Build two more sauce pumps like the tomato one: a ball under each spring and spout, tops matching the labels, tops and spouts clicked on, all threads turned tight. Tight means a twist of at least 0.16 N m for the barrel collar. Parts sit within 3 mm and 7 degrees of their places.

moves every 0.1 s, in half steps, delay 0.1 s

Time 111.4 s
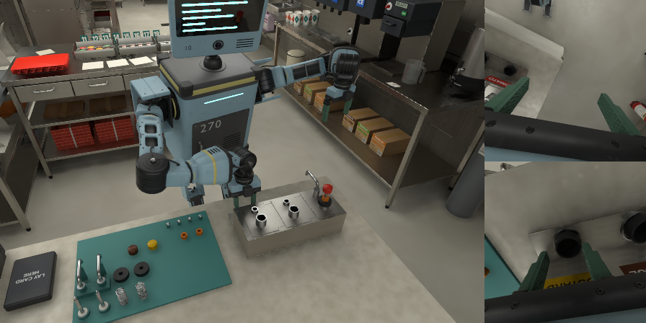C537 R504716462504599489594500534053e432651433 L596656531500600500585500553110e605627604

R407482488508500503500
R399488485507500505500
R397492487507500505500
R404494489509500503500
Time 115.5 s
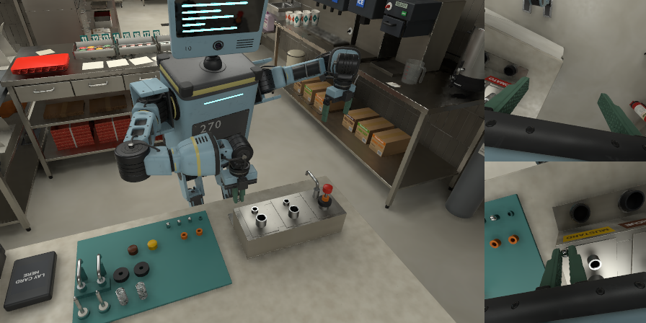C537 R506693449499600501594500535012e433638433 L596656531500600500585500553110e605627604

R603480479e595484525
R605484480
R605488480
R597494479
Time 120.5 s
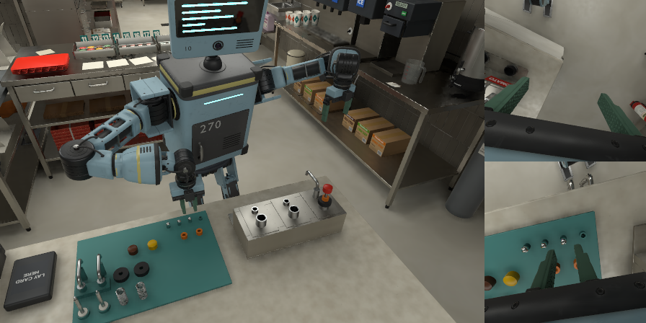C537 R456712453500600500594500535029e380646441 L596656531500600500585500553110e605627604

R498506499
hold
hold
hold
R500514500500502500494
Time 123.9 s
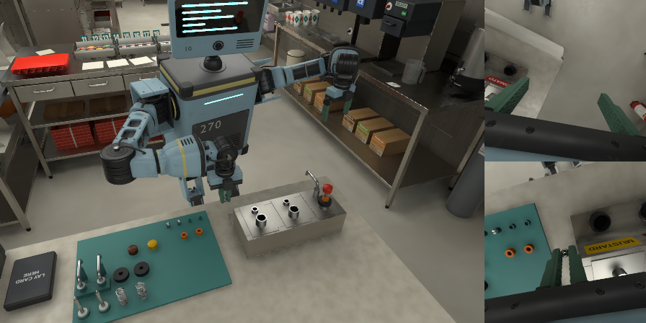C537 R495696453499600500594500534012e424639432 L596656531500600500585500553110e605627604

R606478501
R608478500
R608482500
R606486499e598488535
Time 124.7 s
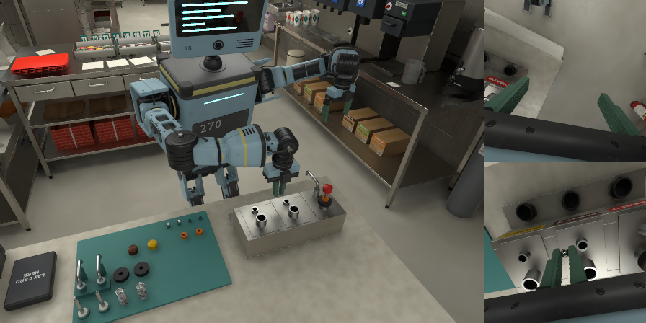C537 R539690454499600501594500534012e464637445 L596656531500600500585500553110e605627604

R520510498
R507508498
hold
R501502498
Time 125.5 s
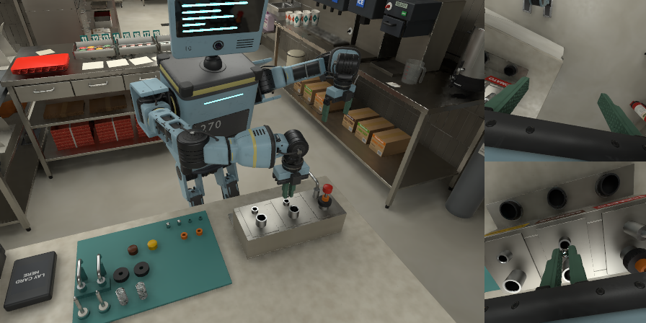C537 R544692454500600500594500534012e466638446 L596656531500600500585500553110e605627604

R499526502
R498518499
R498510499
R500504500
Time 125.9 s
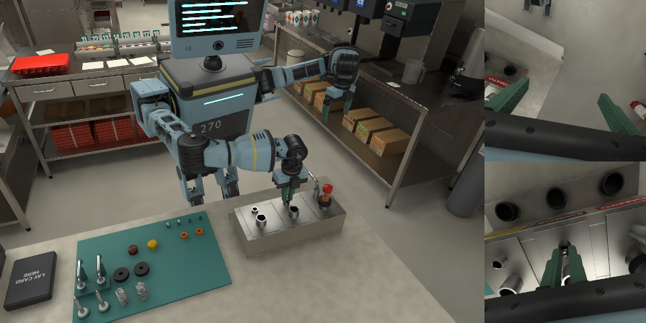C537 R543697454500600500594500534012e466641446 L596656531500600500585500553110e605627604

hold
hold
R500500500500500500517
hold
hold
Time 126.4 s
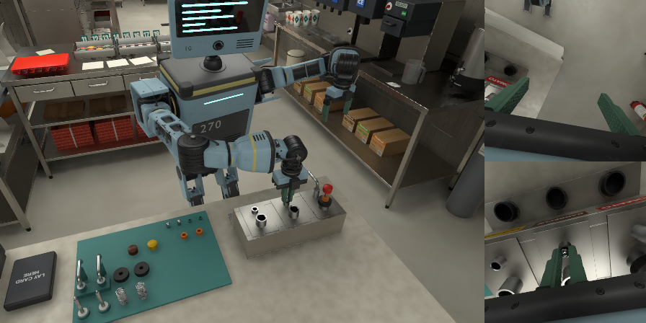C537 R543697454500600500594500534022e466641446 L596656531500600500585500553110e605627604

hold
R492492499
R473478499
R448474498
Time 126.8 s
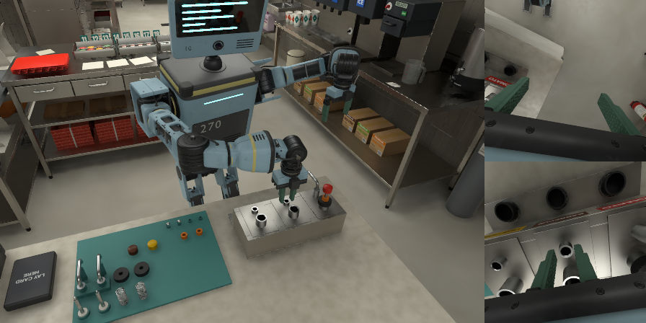C537 R542696454500600500594500534029e464640444 L596656531500600500585500553110e605627604

R418482497
R399494496e408490459
R393500496
R391506497
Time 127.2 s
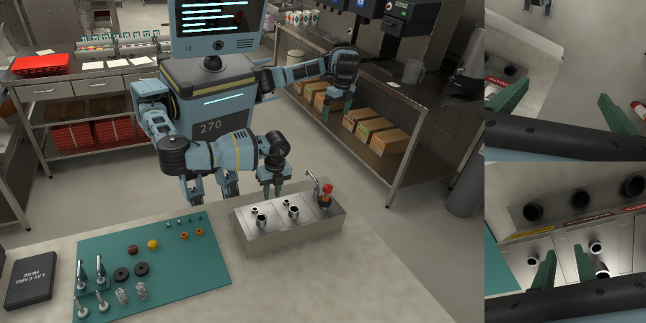C537 R524693453500600499594500534029e445637436 L596656531500600500585500553110e605627604

R391512497
R393512496
R393516496e398504489
R391520497e395504497
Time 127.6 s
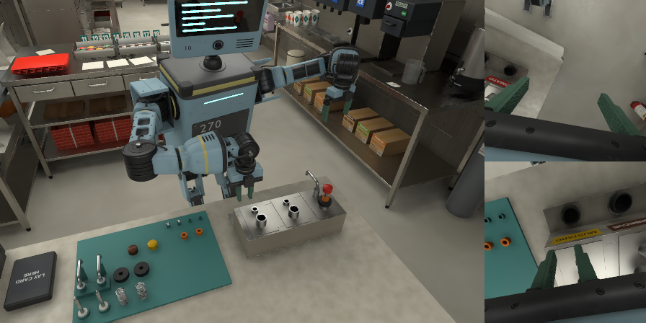C537 R500695452501600500594499534029e422639432 L596656531500600500585500553110e605627604

R391520495e392508504
R393520496e391510514
R395524497e393512521
R397528497e394510530
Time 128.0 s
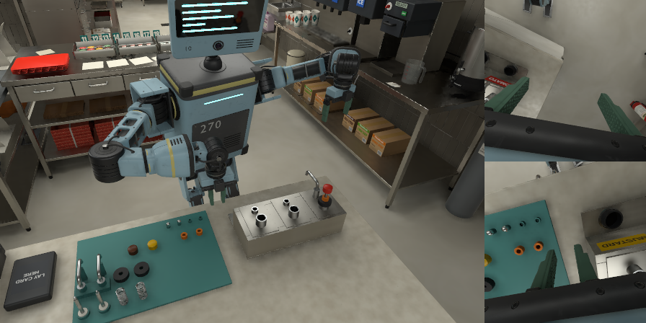C537 R477699451501600500594500534029e398641434 L596656531500600500585500553110e605627604

R397532497
R404532496
R412538496
R433536497
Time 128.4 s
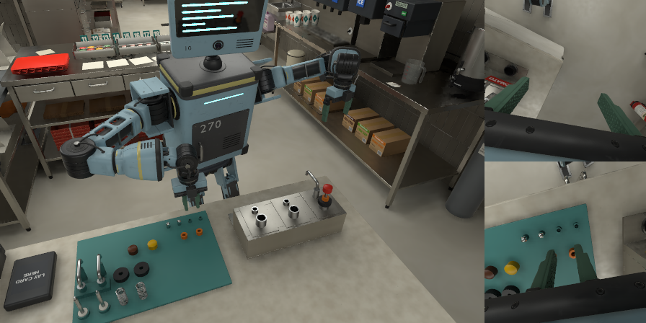C537 R455706450500600500594500534029e376644444 L596656531500600500585500553110e605627604

R458532500
R479524499
R492514499
hold
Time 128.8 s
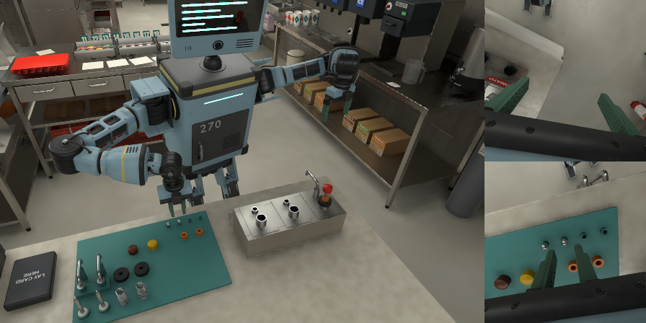C537 R447713450500600500594500534029e370646448 L596656531500600500585500553110e605627604

R500502500
hold
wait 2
R500514500500500500494
R500528500
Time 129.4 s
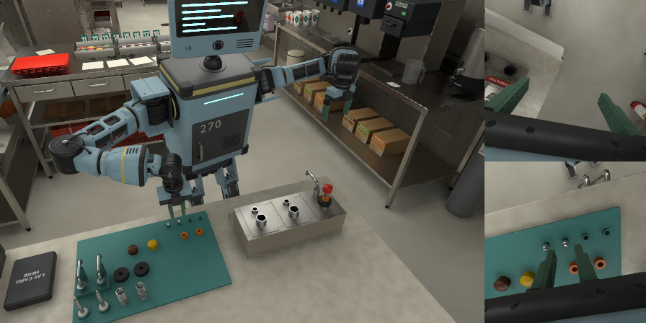C537 R447713450500600500594500534029e370646448 L596656531500600500585500553110e605627604

R501534498
R501532498
R500528500
R500520500
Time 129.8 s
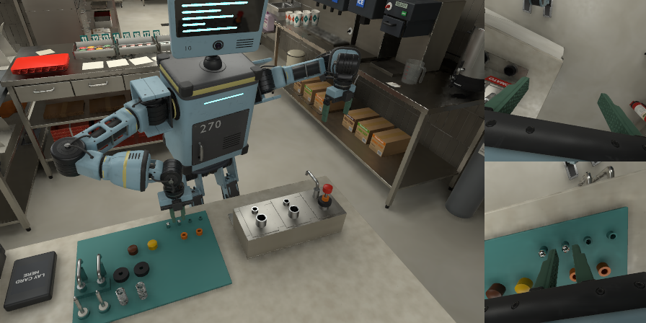C537 R447721450500600500594500534023e371648447 L596656531500600500585500553110e605627604

R500510500
hold
hold
hold
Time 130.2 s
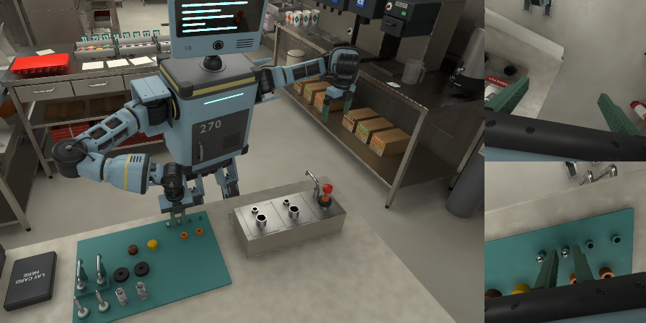C537 R447723450500600500594500534023e371649447 L596656531500600500585500553110e605627604

R500500500500500500477
hold
hold
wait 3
R500484500
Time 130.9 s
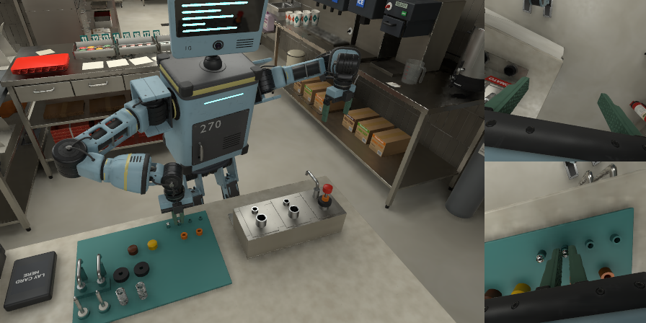C537 R447723450500600500594500534012e371649447 L596656531500600500585500553110e605627604

R504468499
R528458493
R556454486e553484466
R578452479e576482455
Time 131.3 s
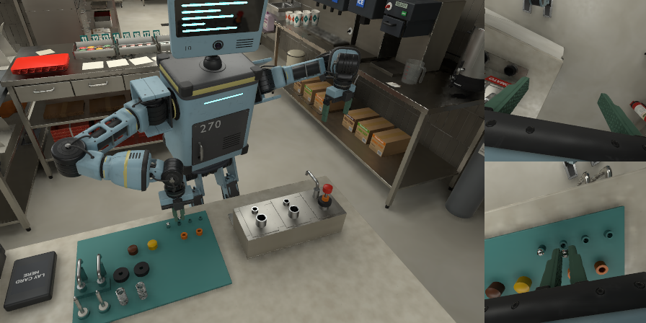C537 R451715449500600500594500534012e376646444 L596656531500600500585500553110e605627604

R590452474e588484455
R595454476e593484459
R595454476
R595456476
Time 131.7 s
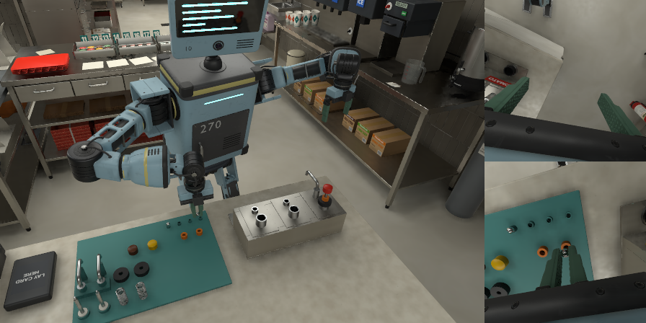C537 R470705444500600500594500534012e396643435 L596656531500600500585500553110e605627604

R596456475
R597460473
R597460473
R598462475
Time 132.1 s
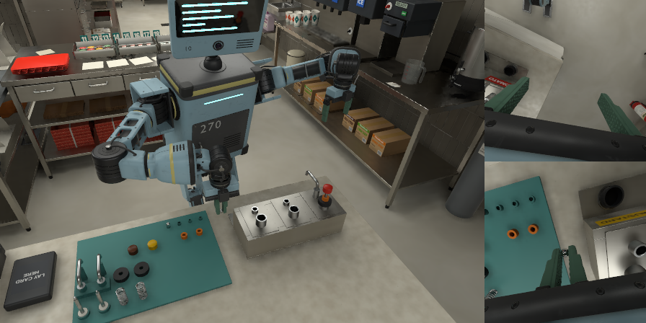C537 R492696438500600501594500534012e417639432 L596656531500600500585500553110e605627604

R598464475e595478506
R592470475e590478511
R580476477
R559492483
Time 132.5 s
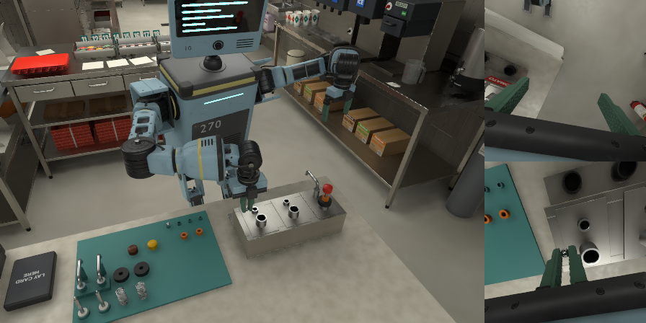C537 R512689433499600501594500534012e437636434 L596656531500600500585500553110e605627604

R540496489
R519504494
R508506496
hold
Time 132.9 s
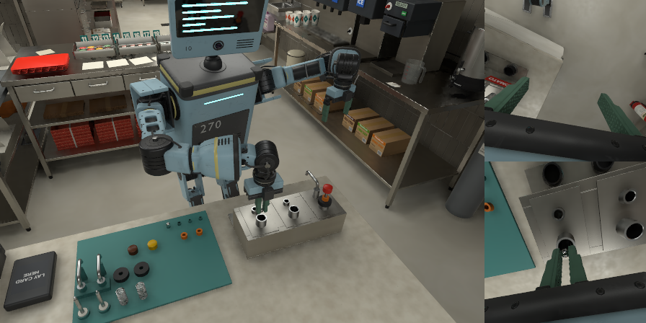C537 R520688431500600500594500534012e443636435 L596656531500600500585500553110e605627604

R500502500
hold
hold
R499514497
R499526497
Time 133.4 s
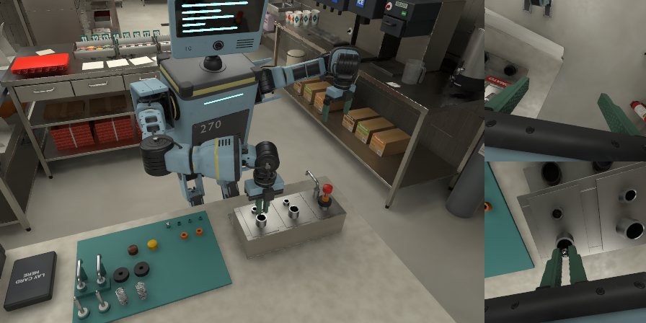C537 R520689431500600500594500534012e443636435 L596656531500600500585500553110e605627604

R499526497
R501518498
R500510500
hold
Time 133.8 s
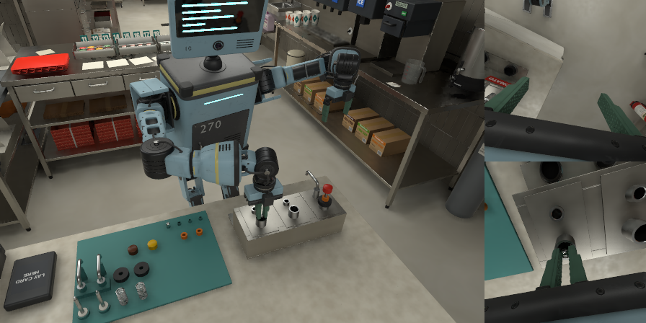C537 R520694430500600500594500534012e442639435 L596656531500600500585500553110e605627604

hold
R500500500500500500517
hold
hold
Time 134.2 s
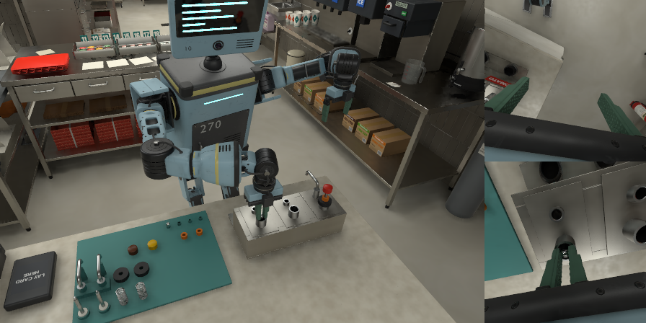C537 R520694430500600500594500534019e442639435 L596656531500600500585500553110e605627604

hold
hold
R500496500
R497490501
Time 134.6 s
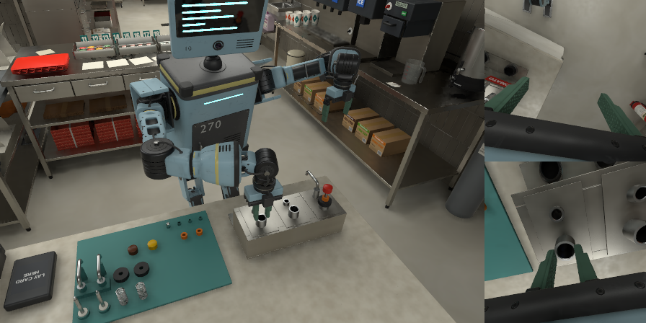C537 R520694430500600500594500534029e442639435 L596656531500600500585500553110e605627604

R483482505
R463478508
R432486512
R409498517e409494487
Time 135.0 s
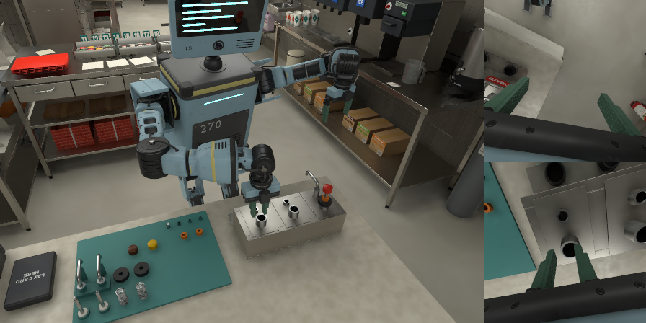C537 R514690432500600500594500534029e434637433 L596656531500600500585500553110e605627604

R398510519e400498490
R395516520
R395522522
R397522521
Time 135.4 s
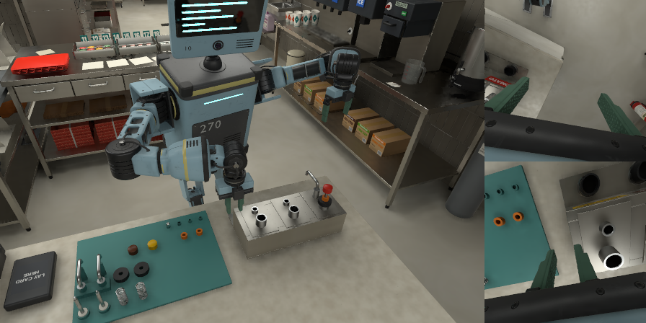C537 R492692436500600500594500534029e411638432 L596656531500600500585500553110e605627604

R397528521
R397530521
R400532520
R400534520
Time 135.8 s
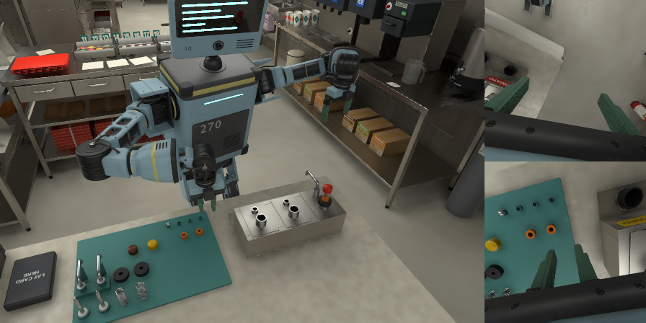C537 R469698440500600500594500534029e389642437 L596656531500600500585500553110e605627604

R402536520
R403538521
R411538517
R423536515
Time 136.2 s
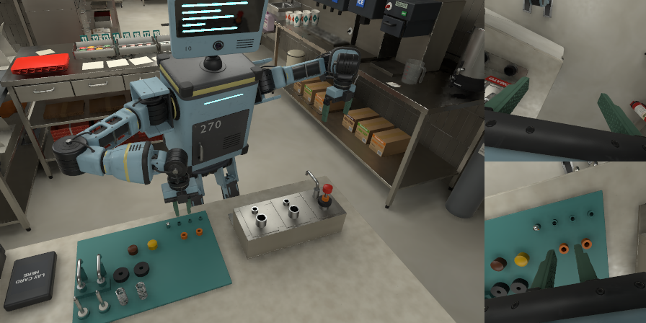C537 R448706444500600500594500534029e368644449 L596656531500600500585500553110e605627604

R445530510
R468524508
R484516503
R494510500
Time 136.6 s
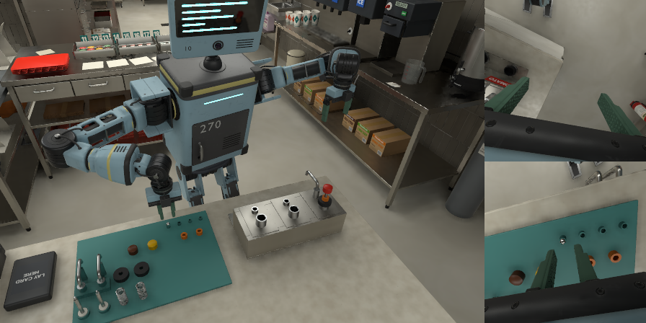C537 R437712446500600500594500534029e361645455 L596656531500600500585500553110e605627604

hold
hold
hold
R500514500500500500494
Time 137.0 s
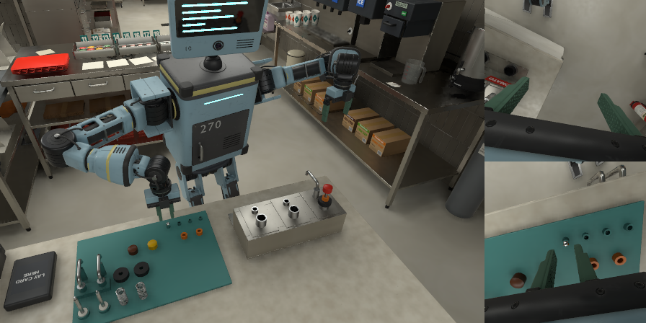C537 R437713446500600500594500534029e361645455 L596656531500600500585500553110e605627604

R502528501
R503534499
R501534498
R500528500
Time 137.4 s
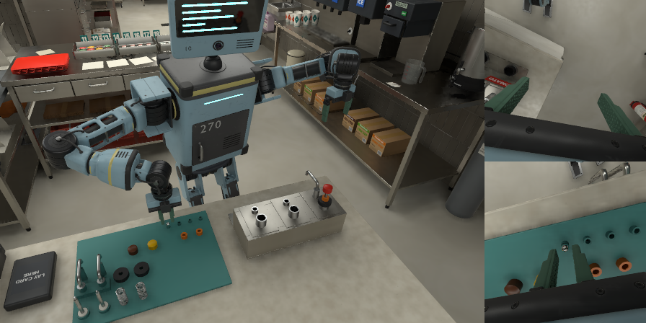C537 R437720446500600500594500534023e362647454 L596656531500600500585500553110e605627604

R499520502
R500510500
Re501492498
hold
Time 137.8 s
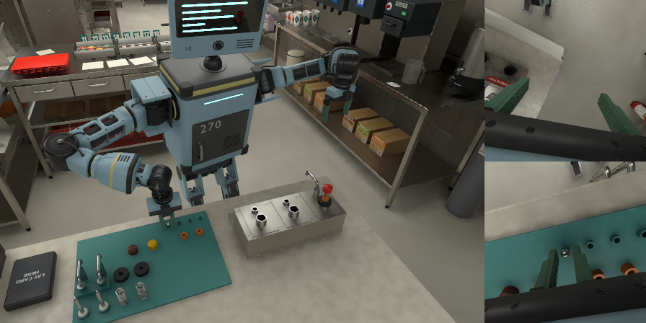C537 R437723446500600500594500534023e363647454 L596656531500600500585500553110e605627604

hold
hold
R500500500500500500477
hold
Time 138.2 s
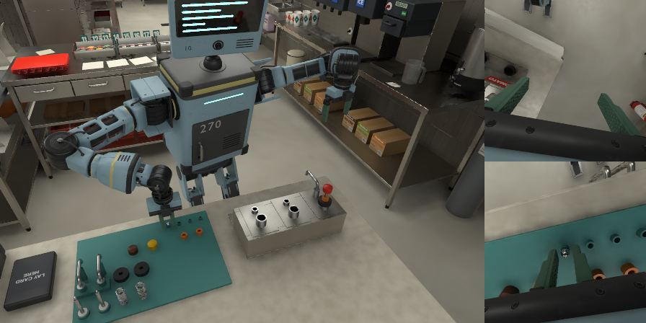C537 R437723446500600500594500534015e363647454 L596656531500600500585500553110e605627604

hold
hold
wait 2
R500484500
R504470499
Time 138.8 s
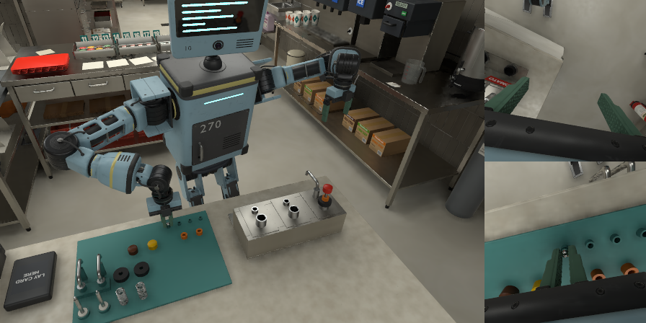C537 R437721446500600500594500534012e363646454 L596656531500600500585500553110e605627604

R526460499
R554454498
R580454496
R595456495
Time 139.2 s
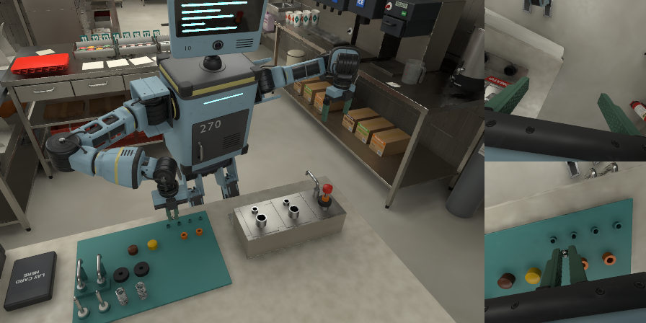C537 R448712446500600500594500534012e371645447 L596656531500600500585500553110e605627604

R601460496
R603462496
R603466496e604484458
R603466496e605480467
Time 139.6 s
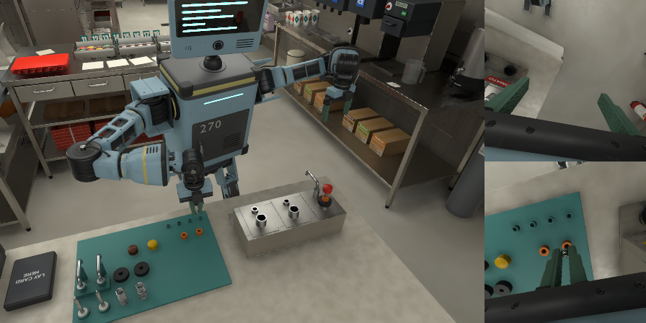C537 R470704445500600500594500534012e394643436 L596656531500600500585500553110e605627604

R603468496e604484475
R603470496e604488482
R604470494e603486490
R604470494
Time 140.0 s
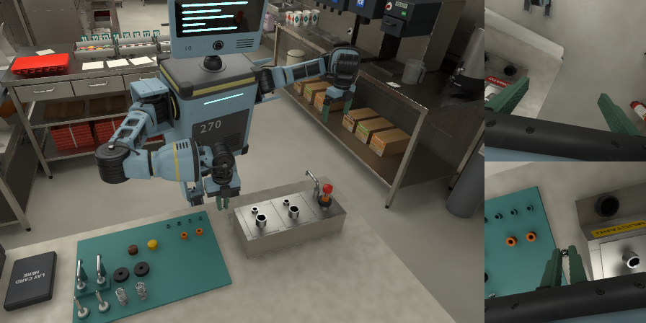C537 R493697444499600500594500534012e417640432 L596656531500600500585500553110e605627604

R597474496
R586480497
R566486498
R543492498
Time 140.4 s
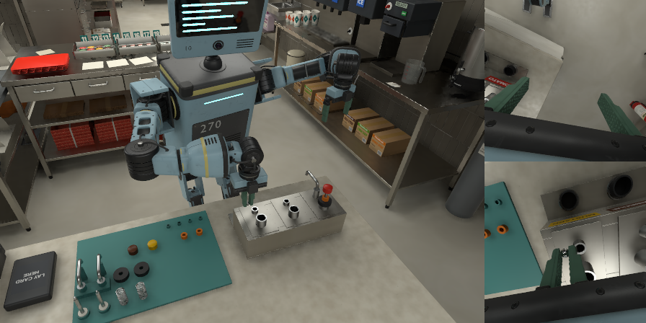C537 R512692444499600500594500534012e435638433 L596656531500600500585500553110e605627604

R522498497
R509500499
R503502499
hold
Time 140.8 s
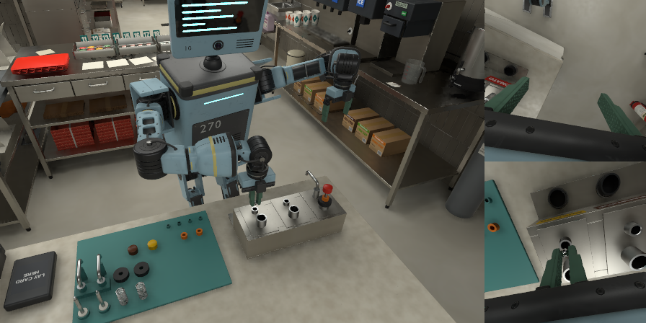C537 R515692443500600500594500534012e438638434 L596656531500600500585500553110e605627604

R500500500
hold
R500502500
R500512500
R499524502
R499526502
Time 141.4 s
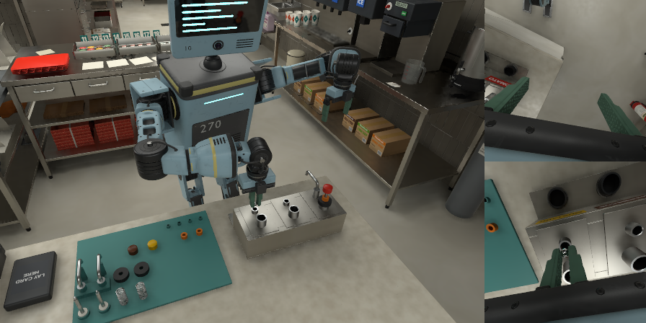C537 R515695444500600500594500534012e438639434 L596656531500600500585500553110e605627604

R500520500
R501510498
hold
hold
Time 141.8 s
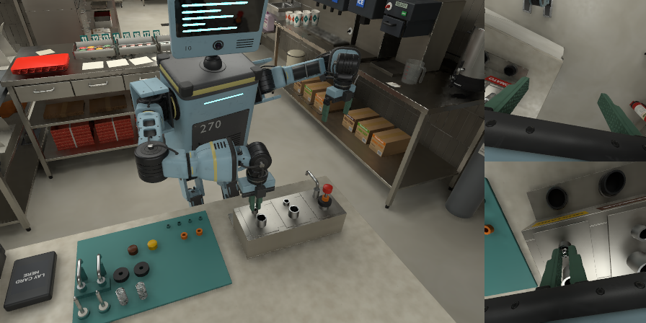C537 R515697443500600500594500534012e438641434 L596656531500600500585500553110e605627604

R499500502500500500528
hold
hold
hold
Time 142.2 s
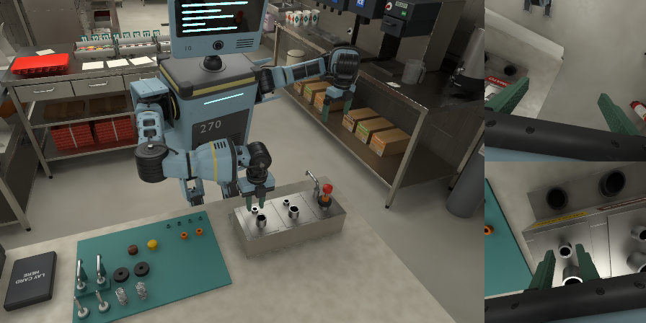C537 R515697444500600500594500534040e438641434 L596656531500600500585500553110e605627604

R499498497
R487488489
R472476477e470482494
R448478460e448482492
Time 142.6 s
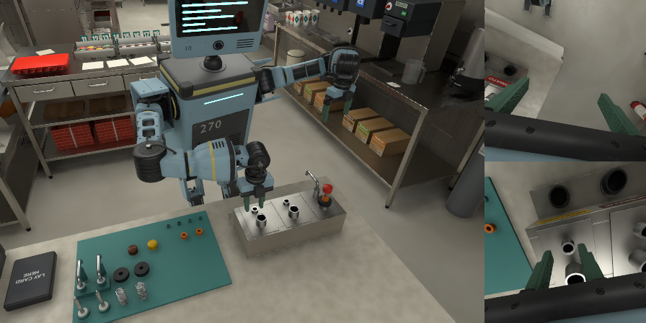C537 R512695441500600500594500534040e435639433 L596656531500600500585500553110e605627604

R430488447e429492492
R421496442e422498493
R418502439
R418506437
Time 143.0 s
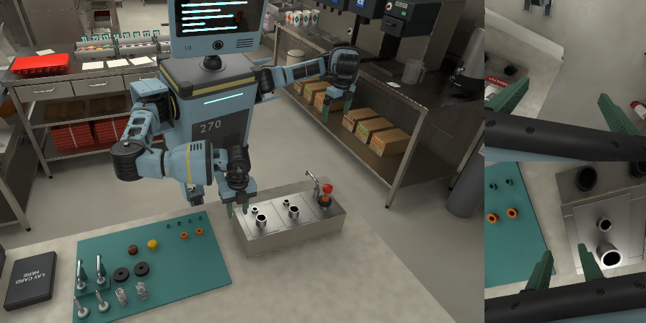C537 R496693429500600500594500534040e418638432 L596656531500600500585500553110e605627604

R420506438
R418510439
R418512439e435502511
R418514437e440500513
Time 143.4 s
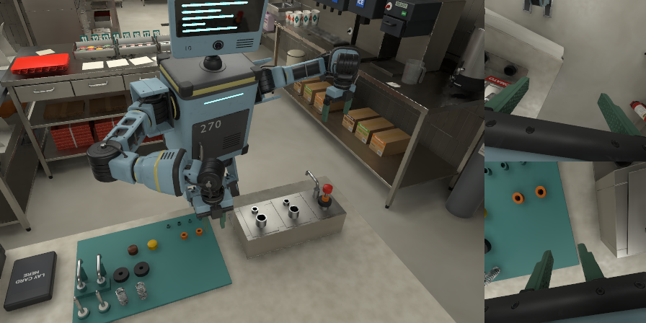C537 R478695415500600500594500534040e402640433 L596656531500600500585500553110e605627604

R420512438e444504514
R418514439e450506514
R418516439e455506514
R420516438e461506514
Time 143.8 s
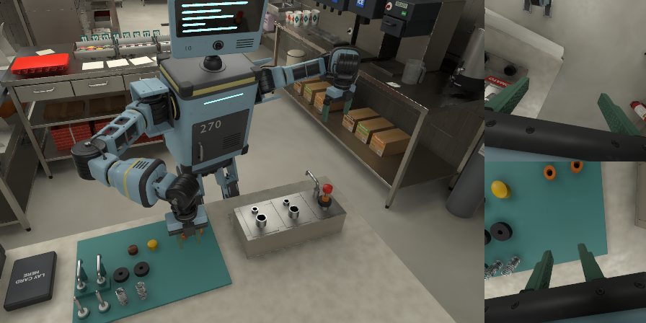C537 R460698401500600500594500534040e391641436 L596656531500600500585500553110e605627604

R420518438e467506514
R420516440
R421520442
R428520447
